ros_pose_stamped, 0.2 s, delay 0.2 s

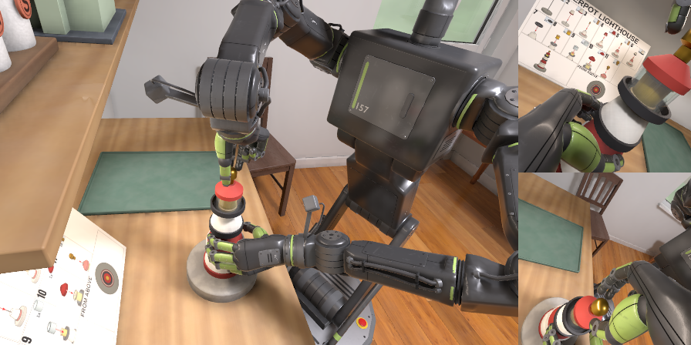R 484 -56 300, 0 -1 -100, -79 -61 1, 36, tips 15 21 124, 24 72 125, 6 73 126, -10 40 66, -22 39 60. L 483 -52 136, -1 -93 -37, -100 1 0, 60, tips 16 -10 125, 21 -83 125, 4 -87 125, -12 -92 121, -27 -83 109. Base. Camera 756 286 625, -57 -57 -59, -76 64 12
right_pose: {position: {x: 0.4840, y: -0.0560, z: 0.3000}, orientation: {x: 0.898, y: -0.441, z: 0.004, w: 0.005}}
right_gripper: {position: 0.0361}
right_thumb: {thumb_x: 0.0151, thumb_y: 0.0215, thumb_z: 0.1241}
right_index: {index_x: 0.0238, index_y: 0.0723, index_z: 0.1252}
right_middle: {middle_x: 0.0064, middle_y: 0.0727, middle_z: 0.1255}
right_ring: {ring_x: -0.0099, ring_y: 0.0401, ring_z: 0.0659}
right_little: {little_x: -0.0217, little_y: 0.0394, little_z: 0.0597}
left_pose: {position: {x: 0.4831, y: -0.0518, z: 0.1360}, orientation: {x: 0.583, y: -0.588, z: 0.395, w: 0.398}}
left_gripper: {position: 0.0601}
left_thumb: {thumb_x: 0.0160, thumb_y: -0.0102, thumb_z: 0.1246}
left_index: {index_x: 0.0212, index_y: -0.0833, index_z: 0.1254}
left_middle: {middle_x: 0.0044, middle_y: -0.0874, middle_z: 0.1254}
left_ring: {ring_x: -0.0121, ring_y: -0.0924, ring_z: 0.1212}
left_little: {little_x: -0.0268, little_y: -0.0832, little_z: 0.1092}
base: {forward: 0.0000, left: 0.0000, turn_left: 0.000}

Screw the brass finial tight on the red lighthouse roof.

right_pose: {position: {x: 0.4860, y: -0.0551, z: 0.3002}, orientation: {x: 0.999, y: -0.036, z: 0.004, w: 0.007}}
right_gripper: {position: 0.0365}
right_thumb: {thumb_x: 0.0150, thumb_y: 0.0213, thumb_z: 0.1248}
right_index: {index_x: 0.0238, index_y: 0.0722, index_z: 0.1252}
right_middle: {middle_x: 0.0063, middle_y: 0.0734, middle_z: 0.1255}
right_ring: {ring_x: -0.0099, ring_y: 0.0400, ring_z: 0.0658}
right_little: {little_x: -0.0215, little_y: 0.0395, little_z: 0.0598}
left_pose: {position: {x: 0.4831, y: -0.0520, z: 0.1319}, orientation: {x: 0.584, y: -0.587, z: 0.393, w: 0.399}}
left_gripper: {position: 0.0451}
left_thumb: {thumb_x: 0.0139, thumb_y: -0.0432, thumb_z: 0.1177}
left_index: {index_x: 0.0202, index_y: -0.0658, index_z: 0.1233}
left_middle: {middle_x: 0.0042, middle_y: -0.0770, middle_z: 0.1241}
left_ring: {ring_x: -0.0119, ring_y: -0.0878, ring_z: 0.1214}
left_little: {little_x: -0.0264, little_y: -0.0818, little_z: 0.1094}
base: {forward: 0.0002, left: -0.0001, turn_left: 0.000}
